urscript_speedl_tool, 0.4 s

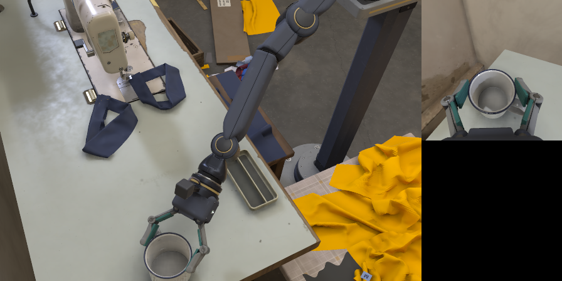R -70 733 300, -47 41 -78, -86 0 51, 86. Camera 812, 1 79 61, 100 -1 0

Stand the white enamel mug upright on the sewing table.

speedl(in_tool([0.048, -0.006, -0.058, 0.10, 0.00, -0.03]), a=5)
rq_move(51)
